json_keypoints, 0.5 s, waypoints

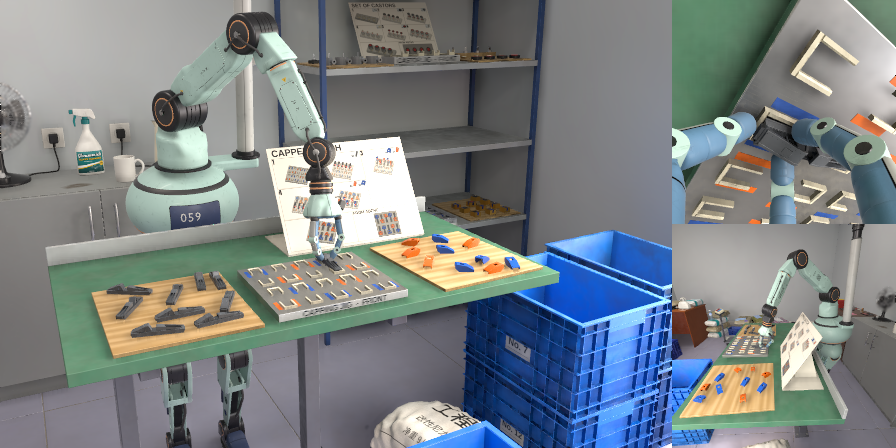R 495 222 42, 22 -6 -97, 97 6 22, 27, tips 0 -31 146, 14 7 148, -15 7 148. Base. Camera 1956 -429 603, -87 41 -29, 43 90 -1
{"arm": {"points": [468.4, 229.0, 158.6, 472.1, 220.3, 36.7, 517.4, 223.0, 46.8], "thumb": [0.0, -31.2, 146.3], "index": [14.5, 7.0, 148.4], "middle": [-14.9, 7.1, 148.2]}, "base": [0.0, 0.0, 0.000]}

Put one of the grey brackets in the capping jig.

{"arm": {"points": [468.4, 228.4, 152.1, 465.7, 218.9, 29.1, 522.4, 222.4, 41.3], "thumb": [0.0, -26.1, 146.4], "index": [24.8, 12.8, 146.8], "middle": [-25.1, 14.2, 146.5]}, "base": [-0.1, 0.0, 0.000]}
